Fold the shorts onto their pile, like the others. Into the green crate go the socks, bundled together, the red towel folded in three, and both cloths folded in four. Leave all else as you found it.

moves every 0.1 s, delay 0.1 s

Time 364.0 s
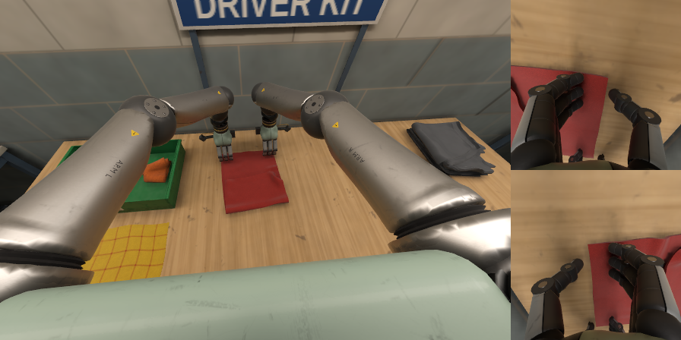C555 R512659392501600494516493401038t500471645i523527647m500527647r477527647e535559328 L463659384501600494484506599038t500529645i523473647m500473647r477473647e444557319 E495555

hold
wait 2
R501500497 L499500497
R501501497 L499501497
hold
hold
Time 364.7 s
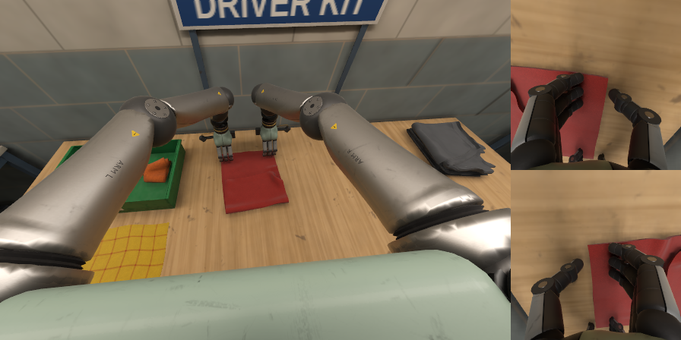C555 R512660392501600493516493401038t500471645i523527647m500527647r477527647e534560327 L463659384501600494484506599038t500529645i523473647m500473647r477473647e444558319 E495555

hold
R501500497 L500501498
hold
R501500497 L500501497i500500499
hold
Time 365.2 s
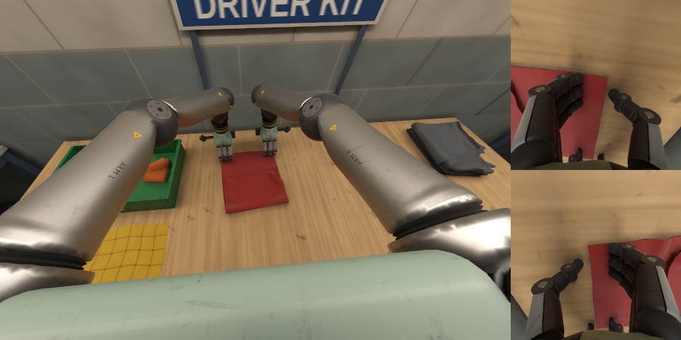C555 R512660392501600494516493401038t500471645i523527647m500527647r477527647e534561328 L463659384501600494484506599038t500529645i523473647m500473647r477473647e445558319 E495555

hold
R501501497r500500499
hold
Rt500500499
Li500500501
Rm500499499
R501501497
hold
Rr500499501
Rt500500501i500497500 Lt500498500i500502500m500502500r500502500
R501501496i500498499r500500501 L500501496t500497500
R501501495499500500500t500505499i500496499m500498500r500498499 L500501495t500493498i500504499m500504499r500504499
